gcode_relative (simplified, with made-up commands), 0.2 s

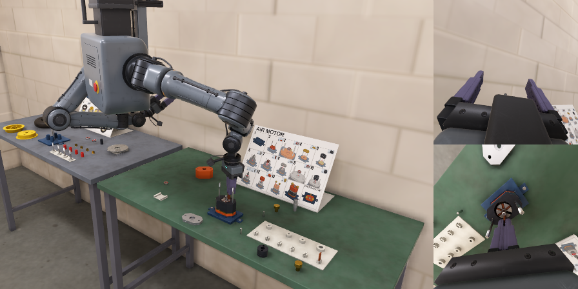R 336 -322 959, 0 0 -100, 13 99 0, 2. L 328 233 1246, 86 0 51, 0 -100 0, 94. Base. Camera -401 -1396 1640, 49 80 -35, 85 -52 2

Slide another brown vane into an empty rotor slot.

T1 G91 G1 X0.0 Y0.0 Z-4.7 A0.0 B0.0 C0.0 S0.4
